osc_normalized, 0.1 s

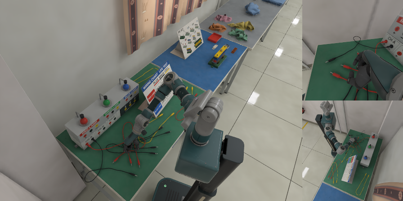R 391 -32 63, -34 36 -87, 77 64 -4, 11, tips 17 29 106, 17 66 108, 6 44 74, -10 40 66, -21 39 59. Base. Camera 135 476 1249, 19 -62 -76, -94 -35 5

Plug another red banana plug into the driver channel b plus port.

[-0.008, 0.013, -0.035, 0.001, -0.014, 0.020, 0.76, 0.000, 0.000, 0.000, 0.000, 0.000, 0.000, 0.000, 0.000, 0.000, 0.000, 0.000, 0.000, 0.000, 0.000, 0.000, 0.000, 0.000, 0.000]
